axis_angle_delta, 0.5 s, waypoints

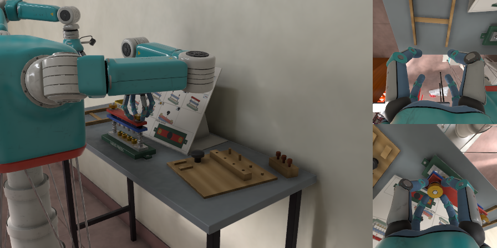R 351 -81 136, 0 0 -100, 13 99 0, 38, tips 0 -26 123, 25 0 123, 0 26 123, -25 0 123. L 334 367 219, 0 -1 -100, 70 -71 0, 67, tips 0 40 123, 40 0 123, 0 -40 123, -41 0 123. Base. Camera -266 -1102 506, 59 74 -32, 78 -62 -1

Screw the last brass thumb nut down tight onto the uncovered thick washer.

right position: 0.0 0.0 0.0; rotation: 0.00 0.02 1.00 2.4; gripper: 2.4; thumb: 0.0 0.7 0.0; index: -0.7 0.0 0.0; middle: 0.0 -0.5 0.0; ring: 0.7 0.0 0.0
left position: 0.0 0.1 0.0; rotation: 0.69 -0.22 -0.69 0.8; gripper: 6.7; thumb: 0.0 0.0 0.0; index: 0.0 0.0 0.0; middle: 0.0 -0.1 0.0; ring: 0.0 0.0 0.0
base: 0.0 0.0 0.0
